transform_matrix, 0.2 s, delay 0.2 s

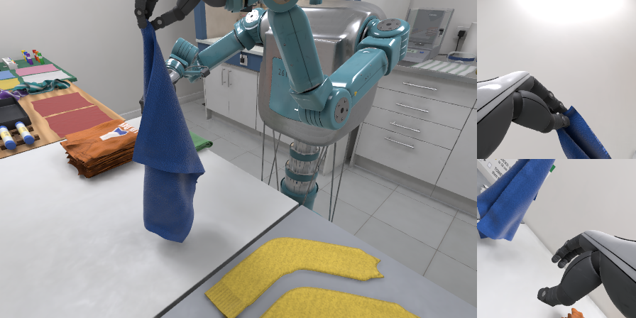R 558 -150 1042, 35 13 -93, 87 31 37, 50, tips 15 14 124, 21 79 125, 4 79 125. L 657 76 1314, 63 -42 -65, -54 37 -76, 0, tips 16 -36 126, 22 -50 126, 3 -47 125. Base. Camera 886 553 1364, -57 -62 -54, -74 68 0
right matrix: -0.336 0.875 0.350 0.558 0.942 0.309 0.131 -0.150 0.007 0.374 -0.928 1.042; gripper: 0.050; thumb: 0.015 0.014 0.124; index: 0.021 0.079 0.125; middle: 0.004 0.079 0.125
left matrix: -0.559 -0.539 0.630 0.657 -0.829 0.365 -0.424 0.076 -0.001 -0.759 -0.651 1.314; gripper: 0.000; thumb: 0.016 -0.036 0.126; index: 0.022 -0.050 0.126; middle: 0.003 -0.047 0.125
base: 0.000 0.000 0.000

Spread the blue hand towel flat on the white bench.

right matrix: -0.336 0.874 0.350 0.557 0.942 0.309 0.132 -0.150 0.007 0.374 -0.927 1.043; thumb: 0.015 0.015 0.124
left matrix: -0.559 -0.535 0.634 0.649 -0.829 0.361 -0.427 0.080 0.000 -0.764 -0.645 1.326; thumb: 0.017 -0.052 0.120; index: 0.020 -0.040 0.122; middle: 0.004 -0.044 0.124
